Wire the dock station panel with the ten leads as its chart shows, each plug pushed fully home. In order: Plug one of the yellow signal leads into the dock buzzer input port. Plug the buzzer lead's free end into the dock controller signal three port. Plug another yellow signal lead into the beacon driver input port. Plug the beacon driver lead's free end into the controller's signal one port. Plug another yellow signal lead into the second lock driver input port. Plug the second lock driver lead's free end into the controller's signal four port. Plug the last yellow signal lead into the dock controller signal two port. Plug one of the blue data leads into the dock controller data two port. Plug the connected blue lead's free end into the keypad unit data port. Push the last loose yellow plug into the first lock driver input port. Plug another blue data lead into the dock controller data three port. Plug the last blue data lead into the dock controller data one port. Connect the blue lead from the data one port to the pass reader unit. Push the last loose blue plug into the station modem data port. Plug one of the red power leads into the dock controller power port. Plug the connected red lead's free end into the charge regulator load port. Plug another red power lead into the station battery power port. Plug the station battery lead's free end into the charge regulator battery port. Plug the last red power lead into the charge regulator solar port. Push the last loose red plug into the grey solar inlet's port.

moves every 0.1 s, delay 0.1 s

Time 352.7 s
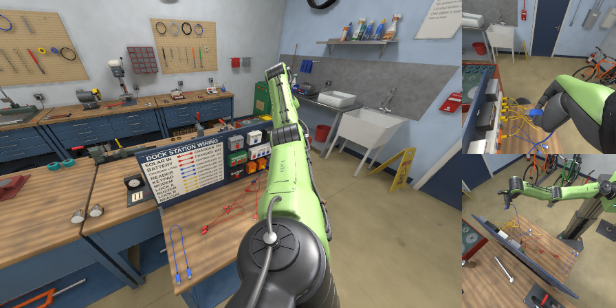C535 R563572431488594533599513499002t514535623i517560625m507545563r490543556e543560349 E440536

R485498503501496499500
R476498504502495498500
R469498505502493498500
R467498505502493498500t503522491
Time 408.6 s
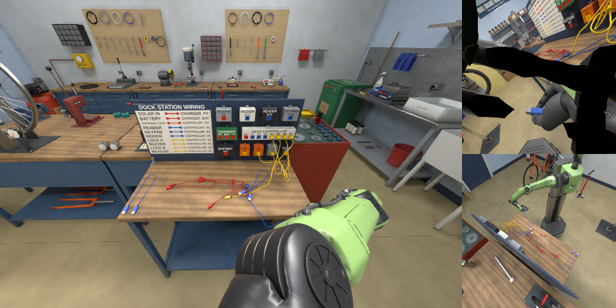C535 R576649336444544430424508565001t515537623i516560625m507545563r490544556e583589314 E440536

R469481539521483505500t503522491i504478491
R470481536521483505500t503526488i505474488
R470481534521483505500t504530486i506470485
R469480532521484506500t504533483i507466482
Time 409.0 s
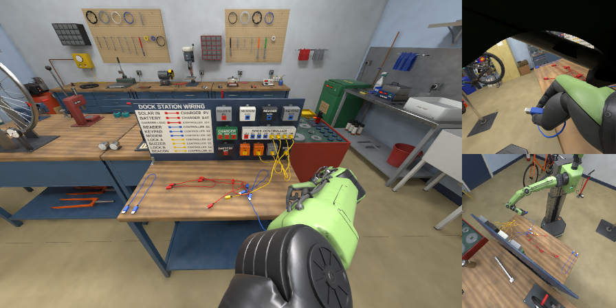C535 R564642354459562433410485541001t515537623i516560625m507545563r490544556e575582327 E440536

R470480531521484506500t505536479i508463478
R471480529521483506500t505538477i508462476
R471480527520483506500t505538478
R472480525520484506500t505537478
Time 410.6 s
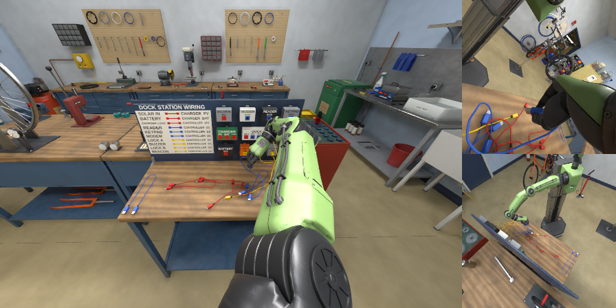C535 R523619395459591506448482417001t516537623i516560625m507545562r490544555e547557348 E440536

R504508511521483507500i502482493
R505507511521483507500
R505506513521484507500
R505504514521484507500
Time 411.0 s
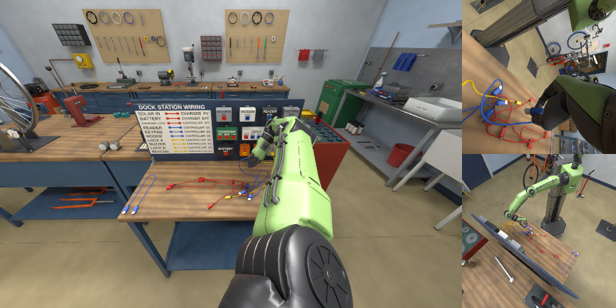C535 R524622400446581521472506404001t516536623i518560625m507545563r490544556e546557348 E440536

R506503514522484506500
R506500515522485506500
R507498517523487507500
R508496518524488507500
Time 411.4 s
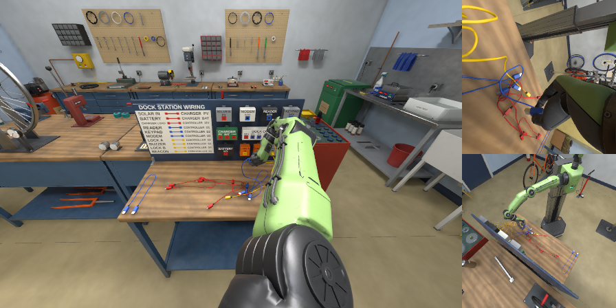C535 R526623407432566531493536407001t516536623i518560625m507545563r490544556e547558348 E440536

R509494519524489507500
R511492521525491506500
R513490522526493506500
R515488523527496506500t503518493i501482493
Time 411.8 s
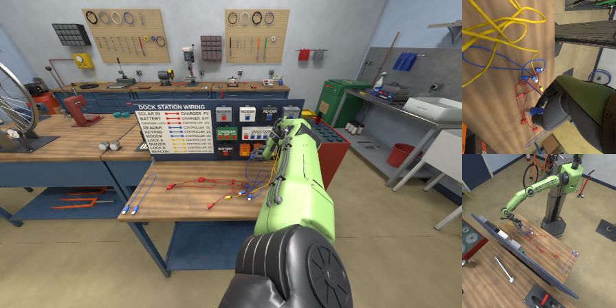C535 R529619416420546539502567426001t516536623i518560625m507545563r490544556e550559347 E440536

R518489524527498506500e512510494
R519491526527501504500t503520492i502480491
R519494529527504502500t504524490i504476489
R516496533526507499500t503520492i503480492
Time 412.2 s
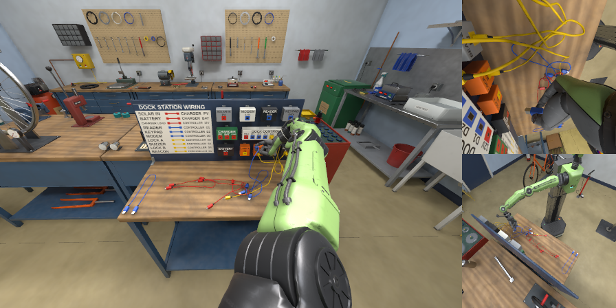C535 R536614427415521549498591458001t516537623i516560625m507545563r490544556e555563345 E440536

R514501533523511496500t503524490i504476490
R509502528516511495500t503528487i505472487
R504503519508510496500t504531484i506468483
R501502510503506498500t505535481i505465479
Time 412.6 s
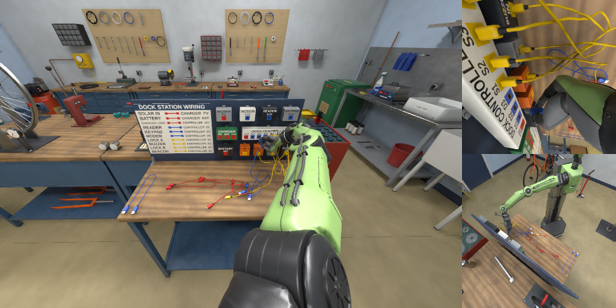C535 R542613440423505564499600490000t516537623i518560625m507545563r490544556e557566343 E440536

R499500503t505534481i506466480
Rt504527487i506472486m500500499r500500499
Rt503519492i504480491m500500498
R500500500t502516494i503482493m500500499
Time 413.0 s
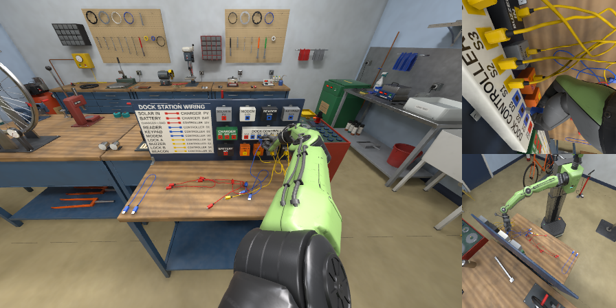C535 R543613443427505568500600493000t517538623i516560625m507545563r490544556e557566343 E440536

hold
Rm500500501
hold
hold
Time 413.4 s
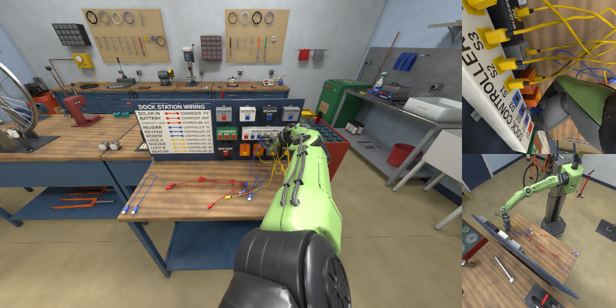C535 R543613443427505568500600493001t517537624i516560625m507545562r490544555e557566343 E440536

hold
R500500501499500497500
R500500503498501494500t500517493r500500501
R499500504498502495500
R498500504499503498500
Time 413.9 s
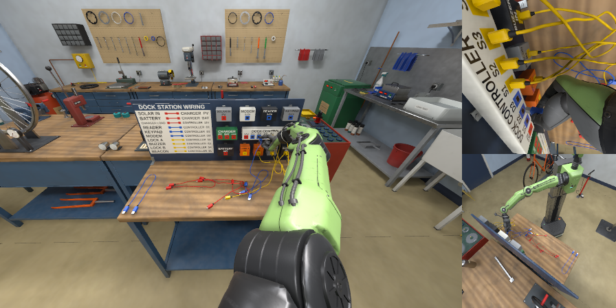C535 R543613444427509568505600492001t517537623i516560625m507545562r490544555e556564344 E440536

R498500504500503500500
R499500504501503500500
R500500503501502500500
R500500502
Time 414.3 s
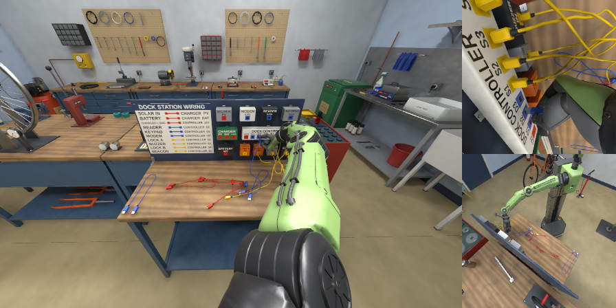C535 R542614446431511571506599491001t516537623i516560625m507545562r490544556e555563344 E440536

R500500501500501500500
Rt502521491i504477490
Rt502525488i505473487
Rt503529486i504469484
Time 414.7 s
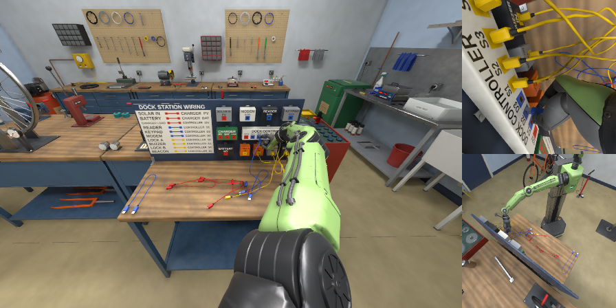C535 R542614447432510572506599491001t516537623i517560625m507545562r490544556e555563344 E440536

Rt505531484i502465480
Rt508535481i506462477
Rt509537478i507461475
Rt510536479i508462477
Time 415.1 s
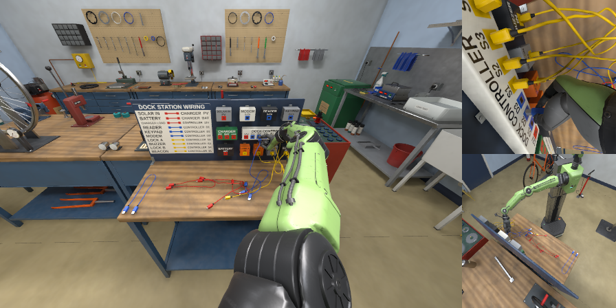C535 R543614447432510572506599491000t513538623i516560625m507545562r490544556e555563344 E440536

Rt508530485i506468483r500500499
Rt507522490i505474488m500500499
Rt506518493i503479491
R499500501t506519492
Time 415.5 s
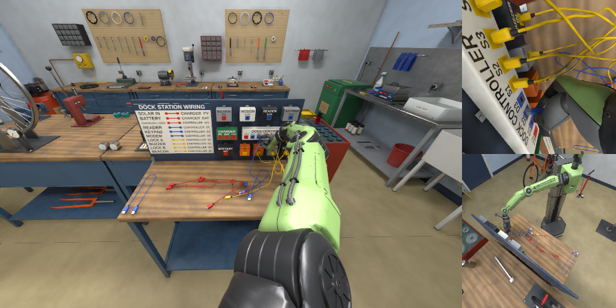C535 R542614447432510572506599491000t514538623i516560625m507545562r490544555e555563344 E440536

R500500502501501500500t505517494i503482493
R500500503t505519493i504480492m500500501
R501500502500501500500t505521492i504478491
Rt505523490i504476489r500500501
